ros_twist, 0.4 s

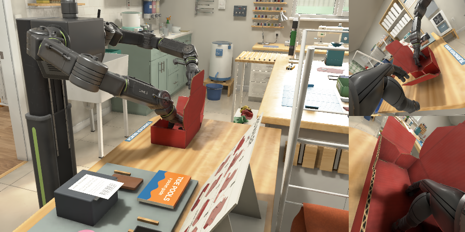R 532 -37 14, 1 1 -100, 62 78 1, 71, tips 12 -3 104, 20 81 105, 5 79 104, -8 34 56, -18 33 50. L 495 268 143, 12 -31 -95, -39 86 -33, 56, tips 12 -5 105, 20 -73 105, 5 -73 105, -9 -34 55, -18 -33 50. Base. Camera 879 -1169 535, -29 89 -34, 95 31 2

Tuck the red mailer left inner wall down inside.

right_twist: {linear: {x: 0.001, y: 0.000, z: -0.009}, angular: {x: 0.00, y: 0.00, z: 0.00}}
right_gripper: {position: 0.070}
right_thumb: {thumb_x: 0.002, thumb_y: 0.005, thumb_z: 0.001}
right_index: {index_x: 0.000, index_y: 0.000, index_z: 0.000}
right_middle: {middle_x: 0.001, middle_y: 0.004, middle_z: 0.003}
right_ring: {ring_x: 0.000, ring_y: 0.000, ring_z: 0.000}
right_little: {little_x: 0.000, little_y: 0.000, little_z: 0.000}
left_twist: {linear: {x: 0.002, y: -0.007, z: -0.106}, angular: {x: -0.01, y: 0.00, z: -0.02}}
left_gripper: {position: 0.056}
left_thumb: {thumb_x: 0.000, thumb_y: 0.000, thumb_z: 0.000}
left_index: {index_x: 0.000, index_y: 0.000, index_z: 0.000}
left_middle: {middle_x: 0.000, middle_y: 0.000, middle_z: 0.000}
left_ring: {ring_x: 0.000, ring_y: 0.000, ring_z: 0.000}
left_little: {little_x: 0.000, little_y: 0.000, little_z: 0.000}
cmd_vel: {linear: {x: 0.000, y: 0.000}, angular: {z: 0.000}}
